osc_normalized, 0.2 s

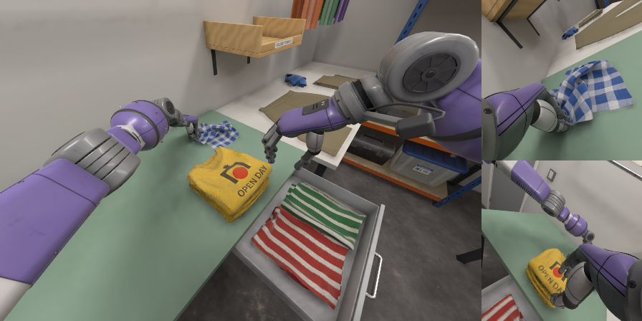R 429 -96 1008, 3 8 -100, 34 94 8, 41, tips 15 19 124, 21 75 125, 4 75 125, -13 76 121. L 769 204 816, 7 -2 -100, -95 31 -7, 0, tips 14 -40 126, 23 -49 125, 5 -49 126, -13 -47 122. Base. Head 0 45. Camera 185 0 1251, 71 0 -71, 0 -100 0

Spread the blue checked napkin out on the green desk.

[0.000, 0.000, 0.000, 0.000, 0.000, 0.000, 0.14, 0.000, 0.000, 0.000, 0.000, 0.000, 0.000, 0.000, 0.000, 0.000, 0.000, 0.000, 0.000, -0.002, 0.002, 0.042, 0.000, 0.000, 0.000, 1.00, 0.000, 0.000, 0.000, 0.000, 0.000, 0.000, 0.000, 0.000, 0.000, 0.000, 0.000, 0.000, 0.000, 0.000, 0.000, 0.000, 0.000]
